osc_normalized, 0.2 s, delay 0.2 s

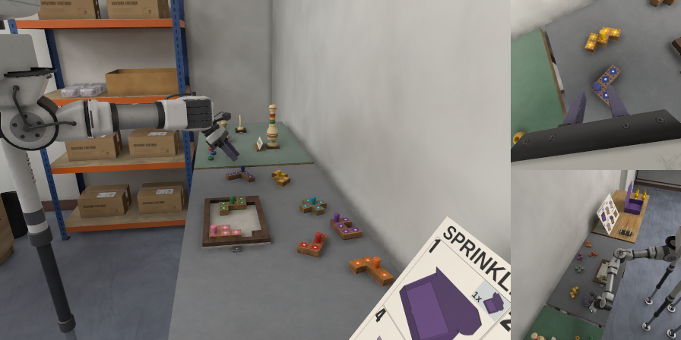R 716 436 81, 61 -17 -77, -26 -97 1, 38. Base. Camera 593 -802 507, 15 92 -36, 99 -16 -1

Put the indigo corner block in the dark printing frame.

[0.080, -0.023, -0.108, 0.000, 0.000, 0.000, 0.44, 0.000, 0.000, 0.000]
